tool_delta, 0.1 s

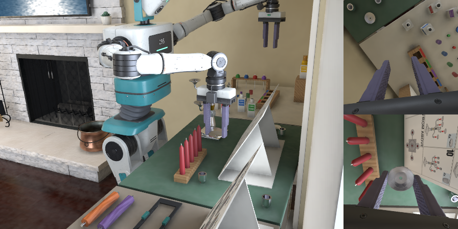R 138 472 1108, 0 100 -1, 84 0 -54, 54. L 495 266 1734, 0 100 0, -65 0 76, 46. Base. Camera 1426, -2 34 94, 100 5 0

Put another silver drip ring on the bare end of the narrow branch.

R543475477501500510494 L500500500 B500500500
